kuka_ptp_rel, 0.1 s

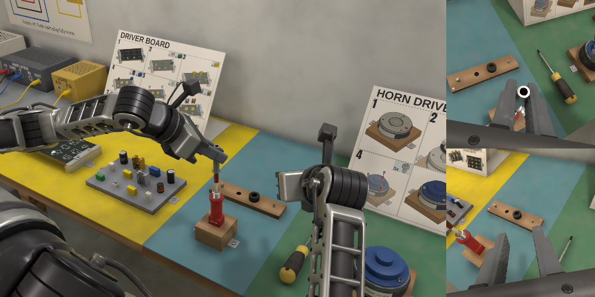R joints 29 47 -12 108 -104 67 -18, 529 -230 216, 60 58 -55, 69 -72 -1, 29. L joints 66 13 -64 106 -146 82 46, 501 -73 228, 64 -39 -66, -53 -85 -1, 12. Torso joints 409. Base. Camera -53 -470 691, 69 48 -55, 57 -82 1

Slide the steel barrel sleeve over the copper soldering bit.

L: PTP_REL {A1 -0.92, A2 0.54, A3 -0.40, A4 0.55, A5 -1.01, A6 -0.90, A7 0.35}
L: GRIP(0.0)
